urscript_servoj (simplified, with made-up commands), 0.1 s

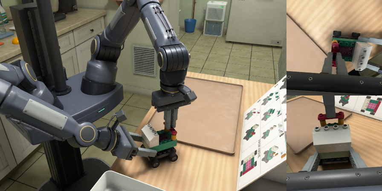R joints 27 52 34 109 64 15 -141, 512 -12 57, 34 80 -49, 92 -39 0, 63. L joints -20 46 0 75 -21 67 7, 543 62 119, 0 0 -100, -39 -92 -1, 8. Torso joints 522. Base. Camera 936 -464 609, -60 62 -51, 72 69 -1
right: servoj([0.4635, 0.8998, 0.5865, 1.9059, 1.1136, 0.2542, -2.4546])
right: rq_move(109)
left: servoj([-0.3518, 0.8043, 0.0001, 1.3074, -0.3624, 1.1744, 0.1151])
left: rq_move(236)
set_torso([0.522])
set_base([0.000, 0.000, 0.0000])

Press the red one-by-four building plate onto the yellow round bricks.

right: servoj([0.4589, 0.9009, 0.5785, 1.9037, 1.1114, 0.2552, -2.4474])
right: rq_move(132)
left: servoj([-0.3498, 0.8076, -0.0006, 1.3055, -0.3630, 1.1726, 0.1138])
left: rq_move(255)
set_base([0.000, 0.000, -0.0002])
